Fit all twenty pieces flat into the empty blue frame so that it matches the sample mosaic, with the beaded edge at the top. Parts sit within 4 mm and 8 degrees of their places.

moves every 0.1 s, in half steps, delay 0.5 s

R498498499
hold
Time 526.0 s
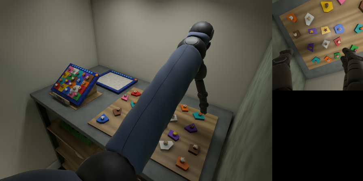C532 R554596389499600500449500586152t500408677i515590678m485590678e485576289

R498498501
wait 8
Re510496497
hold
Rt500502500i500498500m500498500e515494496
R494498502t500511500i500489500m500489500
R488500503t500512500i500488500m500488500
R473506508t500510499i500489499m500489499
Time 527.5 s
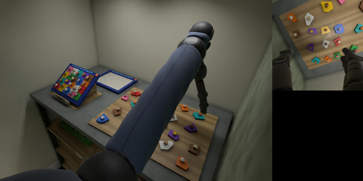C532 R554596389499600500449500586152t500408677i515590678m485590678e486576289

R458512514t500508499i500490499m500490499e490506501
R438522524t500507500i500489500m500489500
R423528531t500506500i500488500m500488500e476512503
R414534533t500506500i500488500m500488500e478512502
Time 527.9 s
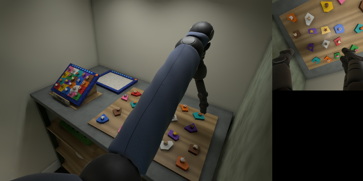C532 R553596390499600500449500586140t500418677i515580679m485580679e487576288

R415534531499500498500t500507500i500488500m500488500e484508503
R431528526t500508500i500488500m500488500e488502503
R498500501t500509500i500488500m500488500
R494500502500500500500t500509500i500488497m500488497
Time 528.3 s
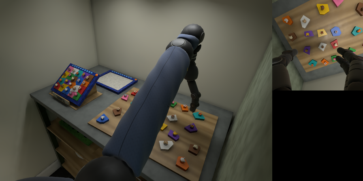C532 R544600393499600500449500586120t500426677i515569678m485569678e483579287

Rt500509500i500488491m500488491
Rt500509500i500487485m500487485
Rt500509500i500488486m500488486
Rt500511495i500489491m500489491
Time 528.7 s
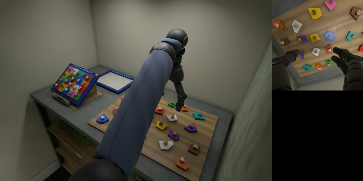C532 R536604396500600500449500586094t500436677i515552678m485552678e482580287

Rt500512490i500490496m500490496
Rt500512486i500491499m500491499
Rt500513486
Rt500510491i500495500m500495500
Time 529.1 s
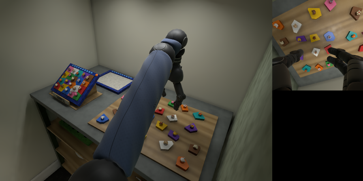C532 R536604396500600500449500586069t500446677i515537666m485537666e481580287

Rt500507496i500496500m500496500
Rt500505500
Rt500505501
Rt500507500
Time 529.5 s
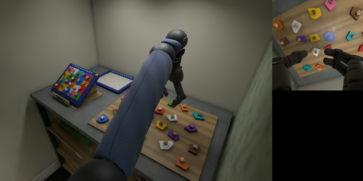C532 R536604396500600500449500586041t500462665i515525660m485525660e481580287

R496498501t500504499i500498499m500498499
Rt500502500i500500499m500500499e498486501
Rt500501499i500499499m500499499e496478499
R496496499t500504498i500497499m500497499e494478500
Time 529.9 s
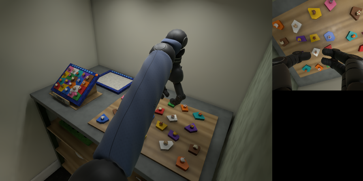C532 R536604396500600500449500586027t500471659i515521660m485521660e481580287

Rt500501500i500500501m500500501e494486502
R498498501t500501501i500501501m500501501
hold
hold
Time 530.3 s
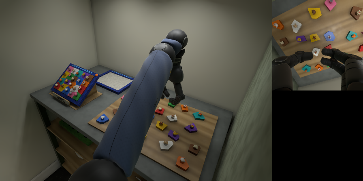C532 R536603396500600500449500586021t500476659i515520659m485520659e481578287

hold
hold
R504498493
R516504483
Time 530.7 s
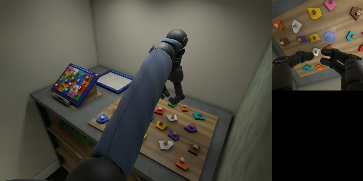C532 R537604396500600500449500586019t500478659i515520660m485520660e481577286

R531514470
R543522461
R549534454
R549544453
R542544459
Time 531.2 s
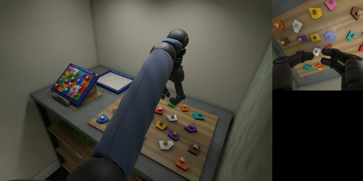C532 R538604395500600500449500586019t500478659i515520660m485520660e482578285

R534538467
R521524479
R509514489
hold
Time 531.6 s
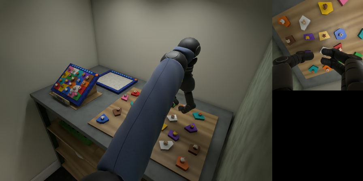C532 R548612386499600500449500586019t500478659i515520660m485520660e483582280

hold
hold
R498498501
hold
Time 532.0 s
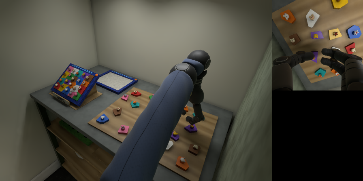C532 R554618380499600500449500586019t500478659i515520660m485520660e484584276

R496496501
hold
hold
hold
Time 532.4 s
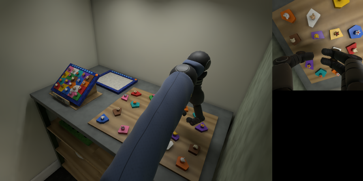C532 R554618380500600500449500586019t500478659i515520660m485520660e484584276

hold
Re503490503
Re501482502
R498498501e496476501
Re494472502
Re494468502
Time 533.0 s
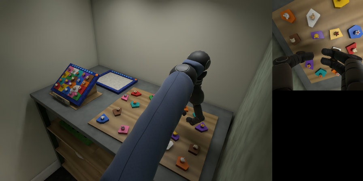C532 R554618380500600500449500586019t500478659i515520660m485520660e484584276

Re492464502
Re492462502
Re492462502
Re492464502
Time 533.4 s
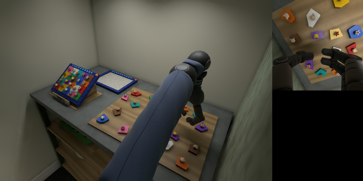C532 R554618381500600500449500586019t500478659i515520660m485520660e483580276

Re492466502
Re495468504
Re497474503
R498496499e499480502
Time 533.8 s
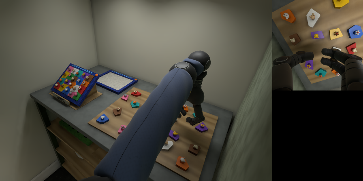C532 R554618381499600500449500586019t500478659i515520660m485520660e482573275

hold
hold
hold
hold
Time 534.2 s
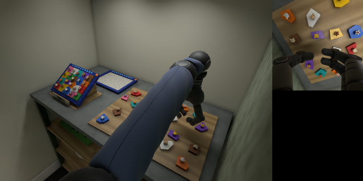C532 R554618381499600500449500586019t500478659i515520660m485520660e480567275

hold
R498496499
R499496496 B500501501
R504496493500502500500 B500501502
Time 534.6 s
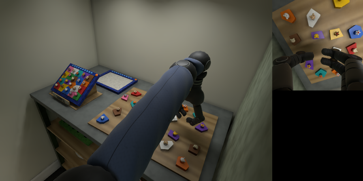C532 R554618380500600500449500586019t500478659i515520660m485520660e480566275

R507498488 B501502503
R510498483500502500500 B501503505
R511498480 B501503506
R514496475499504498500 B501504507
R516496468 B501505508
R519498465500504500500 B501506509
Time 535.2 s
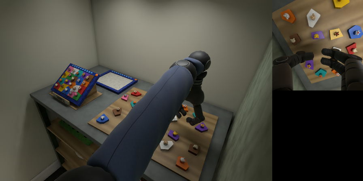C532 R554618380500600500449500586019t500478659i515520660m485520660e480566275

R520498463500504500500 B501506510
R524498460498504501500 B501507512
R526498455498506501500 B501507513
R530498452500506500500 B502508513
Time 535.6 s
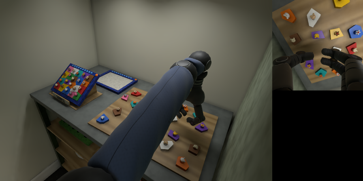C532 R554618380500600500449500586019t500478659i515520660m485520660e480568275

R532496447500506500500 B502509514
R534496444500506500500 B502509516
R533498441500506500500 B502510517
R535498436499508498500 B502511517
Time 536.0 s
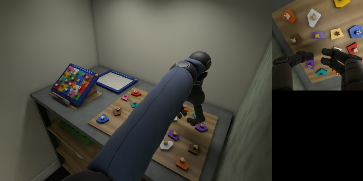C532 R554618380500600500449500586019t500478659i515520660m485520660e479571276

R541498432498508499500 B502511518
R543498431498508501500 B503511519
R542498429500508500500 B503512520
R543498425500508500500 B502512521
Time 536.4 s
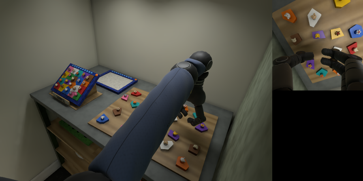C532 R555618380499600501449499586019t500478659i515520660m485520660e478574277

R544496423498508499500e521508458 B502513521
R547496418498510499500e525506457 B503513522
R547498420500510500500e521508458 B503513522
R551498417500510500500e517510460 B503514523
